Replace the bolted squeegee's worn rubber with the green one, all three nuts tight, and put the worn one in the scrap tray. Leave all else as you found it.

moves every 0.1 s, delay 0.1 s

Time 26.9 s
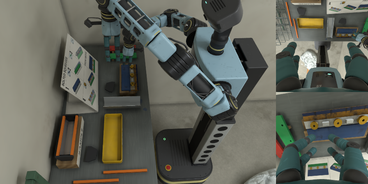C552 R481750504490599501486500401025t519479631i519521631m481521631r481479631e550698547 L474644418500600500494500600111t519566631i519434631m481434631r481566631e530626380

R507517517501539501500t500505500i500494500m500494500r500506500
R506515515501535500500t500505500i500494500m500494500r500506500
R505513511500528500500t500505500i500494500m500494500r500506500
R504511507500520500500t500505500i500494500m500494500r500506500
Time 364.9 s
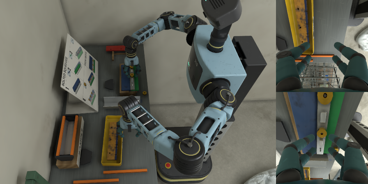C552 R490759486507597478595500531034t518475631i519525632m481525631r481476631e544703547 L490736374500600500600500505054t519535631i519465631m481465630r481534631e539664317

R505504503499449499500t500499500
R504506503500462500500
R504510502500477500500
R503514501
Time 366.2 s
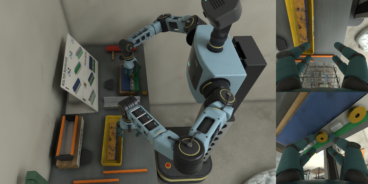C552 R492764487520597485560500580021t518481629i519518630m481517629r481483629e541705543 L490737374500600500600500505054t519535631i519465631m481465630r481534631e539664317

Rm500479489r500521489
Rt500519493i500471486m500485493r500515493
hold
Rm500485492r500515492
Ri500471485
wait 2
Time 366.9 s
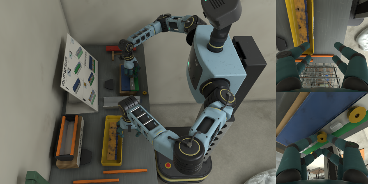C552 R492764487520597485560500580018t518483630i519517630m481505626r481495626e541705543 L490737374500600500600500505054t519535631i519465631m481465630r481534631e539664317

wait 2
R501500500500502500500
R500500499500511500500
R499500498500521500500
R498499497500529500500
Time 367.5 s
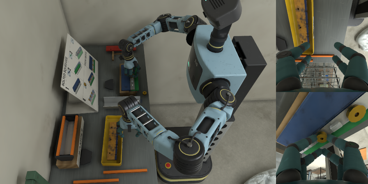C552 R492764487519597483568500574018t518483630i519517630m481505626r481495626e541705544 L490737374500600500600500505054t519535631i519465631m481465630r481534631e539664317

R498499497500532501500
R498500497500533501500
R497500498500534501500
R497499498499534500500
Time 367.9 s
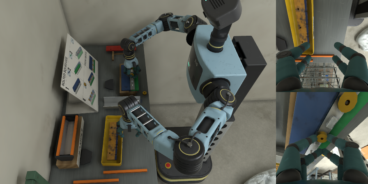C552 R490764486511597478590500544018t518483630i519517630m481505626r481495626e544704546 L490737374500600500600500505054t519535631i519465631m481465630r481534631e539664317

R497499498499534500500
R497499499499533500500
R497500499500532501500
R498500499500523501500
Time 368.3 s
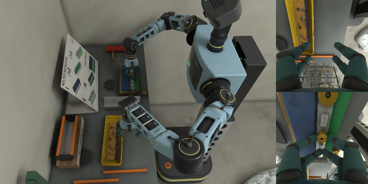C552 R489764485502597474600500508018t518483630i519517630m481505626r481495626e547704548 L490737374500600500600500505054t519535631i519465631m481465630r481534631e539664317

hold
hold
hold
hold
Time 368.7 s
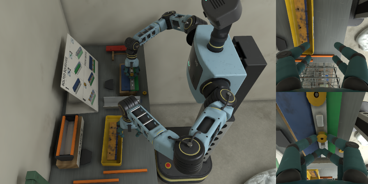C552 R489764485499597474600500497018t518483630i519517630m481505626r481495626e548703548 L490737374500600500600500505054t519535631i519465631m481465630r481534631e539664317

R499499500500510500500
R498499500500520500500
R497499500500528500500
R497500500500531500500
R497500501500532501500
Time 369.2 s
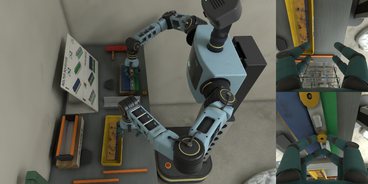C552 R488764486494597475597500476018t518483630i519517630m481505626r481495626e550703549 L490737374500600500600500505054t519535631i519465631m481465630r481534631e539664317

R497499501500532501500
R497499501500532501500
R497499501500530500500
R498500501500522500500
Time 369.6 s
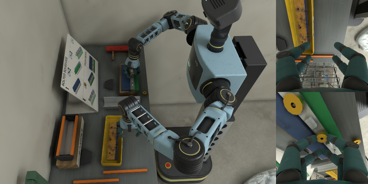C552 R486764486485597479583500444018t517483630i519517630m481505626r481495626e551704549 L490737374500600500600500505054t519535631i519465631m481465630r481534631e539664317

hold
hold
hold
hold
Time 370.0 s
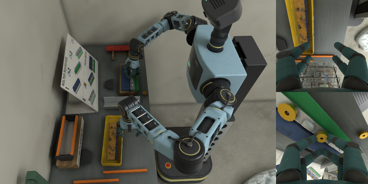C552 R486764486483597481574500432018t517482630i519517630m481505626r481495626e551704549 L490737374500600500600500505054t519535631i519465631m481465630r481534631e539664317

Rt501515494i499477490m500488494r500512494
Rt501505498i500492497m500496498r500504498
Rt500499500i500501500m500501500r500499500
Rt500497500i500503500m500503500r500497500
Rt500495500i500504500m500505500r500495500
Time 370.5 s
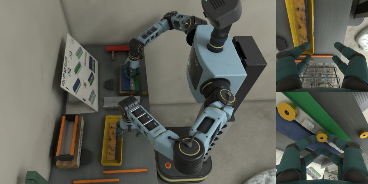C552 R486764486483597481574500432023t517481630i519520630m481507627r481493627e551704549 L490737374500600500600500505054t519535631i519465631m481465630r481534631e539664317

Rt501492500i500507500m500513502r500487502
Rt501495501m500514504r500486504
R501499500i500503501m500513504r500487504
hold
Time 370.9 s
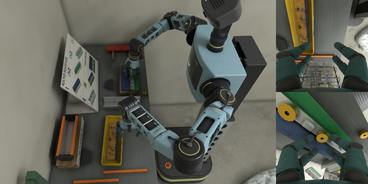C552 R486764486482597481573500432036t518474631i519526631m481520630r481480630e551704549 L490737374500600500600500505054t519535631i519465631m481465630r481534631e539664317

Rt501500500m500505501r500495501
R501497500
R502486500m500502500
R503474498500497500500
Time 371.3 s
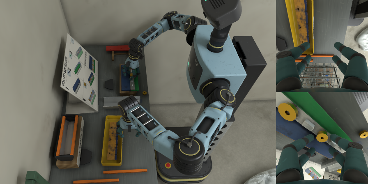C552 R486763486483597481573500432035t519474631i519526631m481525631r481475631e551704549 L490737374500600500600500505054t519535631i519465631m481465630r481534631e539664317

R507467493500486500500r500499500
R512469487500472500500
R519479479500455500500
R524491474500443499500
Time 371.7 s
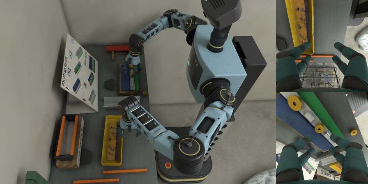C552 R489753483487597478588501453035t519474631i519526631m481526631r481474631e550701550 L490737374500600500600500505054t519535631i519465631m481465630r481534631e539664317

R528499471500435499500
R530502471500431499500
R530503473499430499500
R530503474499430499500
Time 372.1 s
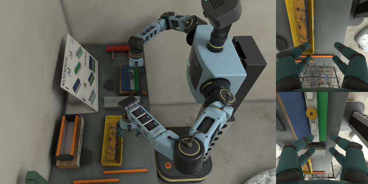C552 R498753474506597476597500526035t519474631i519526631m481526631r481474631e544705546 L490737374500600500600500505054t519535631i519465631m481465630r481534631e539664317

R529503476500430499500
R528503477500430499500
R526503479500431499500
R524503481500435499500
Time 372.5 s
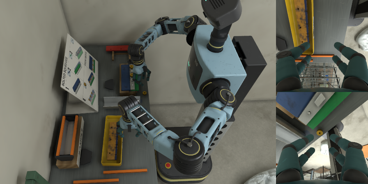C552 R508754466522597488549500587035t519474631i519526631m481526631r481474631e536709538 L490737374500600500600500505054t519535631i519465631m481465630r481534631e539664317

R519502484500446500500e476500478
R514502489500459500500e480496484
R509501494500475500500
hold
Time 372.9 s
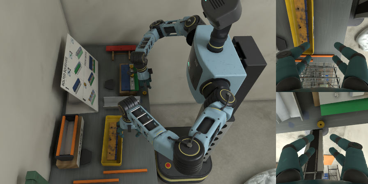C552 R513755462525597501498499600035t519474631i519526631m481526631r481474631e529708532 L490737374500600500600500505054t519535631i519465631m481465630r481534631e539665317

hold
hold
hold
R501515500
R502530500
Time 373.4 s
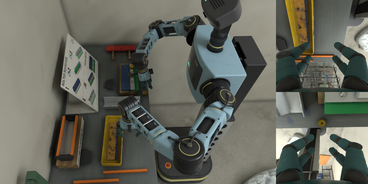C552 R513755462525597502495499600035t519474631i519526631m481526631r481474631e529709531 L490737374500600500600500505054t519535631i519465631m481465630r481534631e539665317

R503541500
R503542500499500500500
R502538501
R502532501
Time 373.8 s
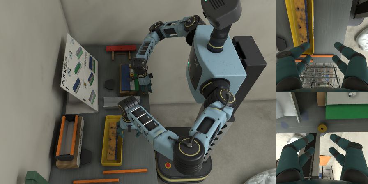C552 R514768461526596502495500600035t519474631i519526631m481526631r481474631e531712530 L490737374500600500600500505054t519535631i519465631m481465630r481534631e539665317

R501522501
hold
hold
hold
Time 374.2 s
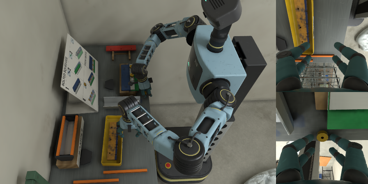C552 R514775461526597501495500600035t519474631i519526631m481526631r481474631e532714530 L490737374500600500600500505054t519535631i519465631m481465630r481534631e539665317

hold
Rt500506500i500494499m500495500r500505500
Rt500510500m500490500r500510500
Rt500505500i500495500
Rt500505500i500496500m500496500r500504500
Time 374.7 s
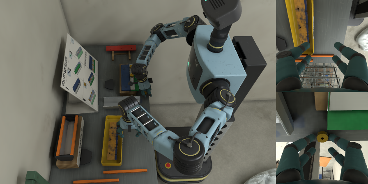C552 R514775462526597501495500600024t519481631i519521631m481520631r481480631e532714530 L490737374500600500600500505054t519535631i519465631m481465630r481534631e539665317

Ri500496500m500497500r500503500
Rt500501500i500498500r500501500
Rt500504498i500493498m500493498r500506498
Rt500507497i500488496m500489496r500511496
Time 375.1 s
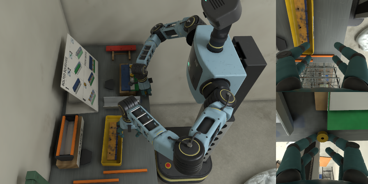C552 R514775462526597501495500600021t519482631i519520631m481515631r481484630e532714530 L490737374500600500600500505054t519535631i519465631m481465630r481534631e539665317

Rt500509497i500486495m500488496r500512496
Rt500509497i500485495m500491497r500510497
hold
hold
R501485500
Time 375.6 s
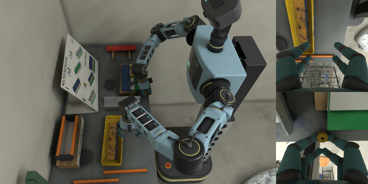C552 R514775462526597501495500600019t519484630i519519631m481506628r481494628e532714530 L490737374500600500600500505054t519535631i519465631m481465630r481534631e539665317

R501470500500499500500
R500453501500497500500
R499446502500492500500
R494453506501478500500e481477499
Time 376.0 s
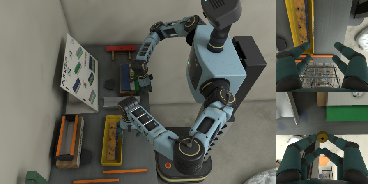C552 R514763462525597501492501600019t519484630i519519631m481506628r481494628e530710531 L490737374500600500600500505054t519535631i519465631m481465630r481534631e539665317

R490466510501462499500e475470496
R484482513501447499500e475469494
R481492515501438499500e477468494
R478497515500434499500e481471494
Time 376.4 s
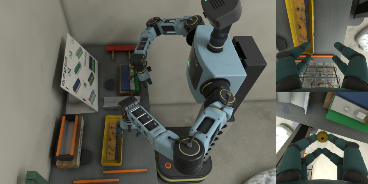C552 R509755466521597514445500583019t519484630i519519631m481506628r481494628e523701530 L490737374500600500600500505054t519535631i519465631m481465630r481534631e539664317

R476498515500432499500
R475498514500431499500
R474499513500431500500
R474499511500431500500
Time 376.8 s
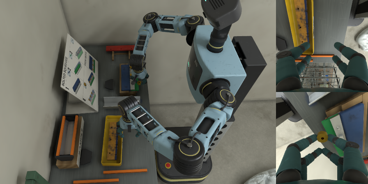C552 R500754470506597525402501521019t519484630i519519631m481506628r481494628e519694530 L490737374500600500600500505054t519535631i519465631m481465630r481534631e539665317

R474499509500431500500
R474499507500431500500
R475499505500432500500
R479501503500439501500
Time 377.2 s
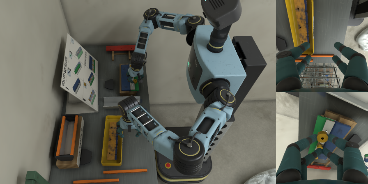C552 R491754473487597521416500446019t519484630i519519631m481506628r481494628e521689534 L490737374500600500600500505054t519535631i519465631m481465630r481534631e539665317

R483504502500450501500
R489511502500466501500
R495515501500481500500
R499513500
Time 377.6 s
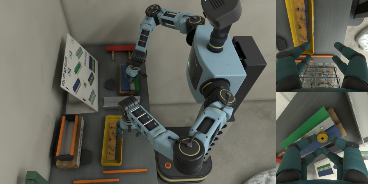C552 R486757473478597513449500414019t519484630i519519631m481506628r481494628e523687537 L490737374500600500600500505054t519535631i519465631m481465630r481534631e539665317

hold
R501502500
hold
hold
R501501500
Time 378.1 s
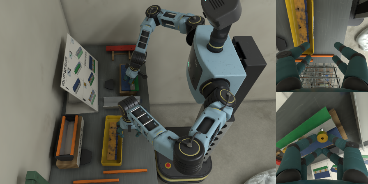C552 R486759473478597512451500413019t519484630i519519631m481506628r481494628e523688537 L490737374500600500600500505054t519535631i519465631m481465630r481534631e539665317

R502502500
R502504500
R502505501
R501505501
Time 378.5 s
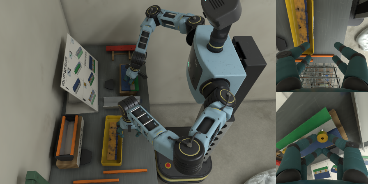C552 R486760473478597512451500413019t519484630i519519631m481506628r481494628e523689537 L490737374500600500600500505054t519535631i519465631m481465630r481534631e539665317

R501505501
R501505500
R501506500
hold
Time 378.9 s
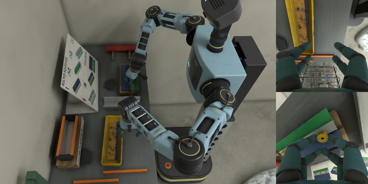C552 R486762473478597512451500413019t519484630i519519631m481506628r481494628e523689536 L490737374500600500600500505054t519535631i519465631m481465630r481534631e539665317

hold
hold
R503500503500523500500
R505500505500547500500
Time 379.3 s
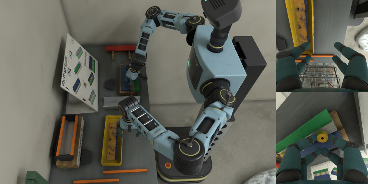C552 R486763473478597513447500415019t519484630i519519631m481506628r481494628e523690536 L490737374500600500600500505054t519535631i519465631m481465630r481534631e539665317

R508501505501566501500
R510501505501573501500
R511500503501575501500
R511500501500575501500
